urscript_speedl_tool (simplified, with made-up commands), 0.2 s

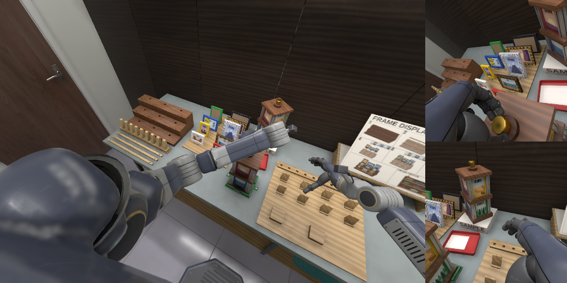R 376 588 338, -51 81 28, 49 0 87, 96, tips 15 -31 112, 21 124 112, 4 125 113, -13 125 109, -29 120 90. L 165 571 461, 1 100 1, 37 0 -93, 25, tips 15 -25 125, 24 -65 126, 6 -65 125, -10 -40 66, -21 -39 59. Base. Head 30 48. Camera 874, 0 75 66, 100 0 0

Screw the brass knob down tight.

right: speedl(in_tool([0.002, -0.001, 0.001, 0.00, 0.00, 0.00]), a=5)
right: rq_move(0)
right: set_thumb([0.000, 0.000, 0.000])
right: set_index([0.000, 0.000, 0.000])
right: set_middle([0.000, 0.000, 0.000])
right: set_ring([0.000, 0.000, 0.000])
right: set_little([0.000, 0.000, 0.000])
left: speedl(in_tool([0.000, -0.004, 0.001, -0.02, -0.02, 0.44]), a=5)
left: rq_move(239)
left: set_thumb([0.010, -0.123, -0.054])
left: set_index([-0.009, 0.062, -0.024])
left: set_middle([-0.005, 0.056, -0.026])
left: set_ring([0.000, 0.000, -0.007])
left: set_little([0.003, -0.003, -0.013])
set_base([0.000, 0.000, 0.00])
set_head([0.00, 0.00])
